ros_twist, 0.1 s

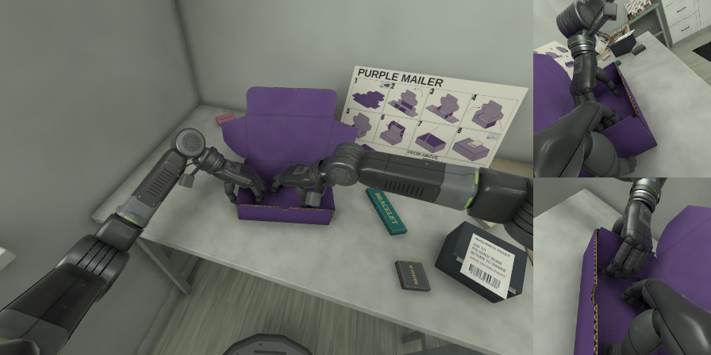R 500 -39 18, 1 3 -100, 53 85 3, 75, tips 17 4 125, 21 94 125, 4 94 125, -12 95 122, -27 95 107. L 485 80 19, -11 -16 -98, -2 99 -15, 39, tips 15 -20 125, 21 -76 126, 4 -73 125, -13 -75 122, -27 -76 109. Base. Head 3 44. Camera 109 4 545, 67 4 -74, 5 -100 0

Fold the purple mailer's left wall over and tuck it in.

right_twist: {linear: {x: 0.000, y: 0.000, z: 0.000}, angular: {x: 0.00, y: 0.00, z: 0.00}}
right_gripper: {position: 0.077}
right_thumb: {thumb_x: -0.009, thumb_y: -0.022, thumb_z: -0.001}
right_index: {index_x: 0.000, index_y: 0.000, index_z: 0.000}
right_middle: {middle_x: 0.000, middle_y: 0.000, middle_z: 0.000}
right_ring: {ring_x: 0.000, ring_y: 0.000, ring_z: 0.000}
right_little: {little_x: 0.000, little_y: 0.000, little_z: 0.000}
left_twist: {linear: {x: -0.001, y: 0.004, z: -0.008}, angular: {x: 0.03, y: 0.01, z: -0.01}}
left_gripper: {position: 0.024}
left_thumb: {thumb_x: 0.000, thumb_y: 0.000, thumb_z: 0.000}
left_index: {index_x: 0.001, index_y: 0.011, index_z: -0.006}
left_middle: {middle_x: -0.010, middle_y: -0.002, middle_z: 0.001}
left_ring: {ring_x: 0.000, ring_y: 0.000, ring_z: 0.000}
left_little: {little_x: -0.011, little_y: 0.002, little_z: 0.000}
cmd_vel: {linear: {x: 0.000, y: 0.000}, angular: {z: 0.00}}
head: {pan: 0.00, tilt: 0.00}
